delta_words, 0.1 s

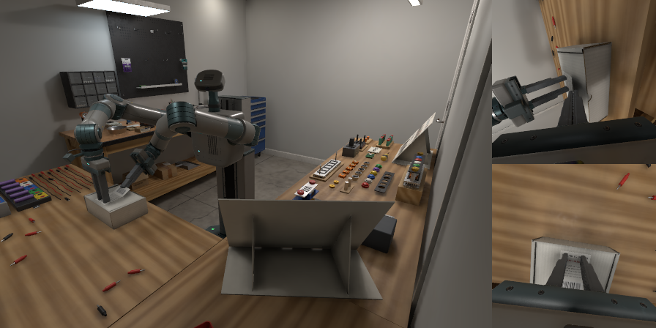R -568 480 893, 0 100 0, -80 0 60, 32. L -517 468 973, -33 45 -83, 28 88 37, 0. Base. Camera 569, 0 36 93, 100 1 0

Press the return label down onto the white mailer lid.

R down 9 away 1 tipaway 0 L right 1 up 1 away 2 tipaway 0 open 13 B500500500
